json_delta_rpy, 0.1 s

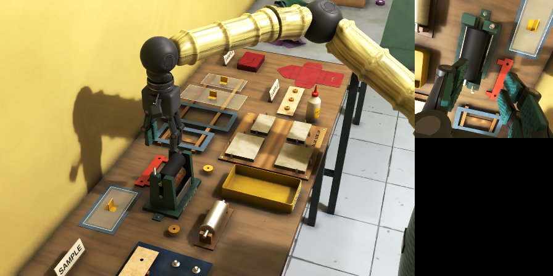R 809 -21 167, 1 0 -100, 100 0 1, 56. Camera 311 946 931, 30 -76 -58, -93 -37 0

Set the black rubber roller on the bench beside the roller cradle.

{"arm": {"position": {"x": -7.3, "y": 5.0, "z": -12.7}}}
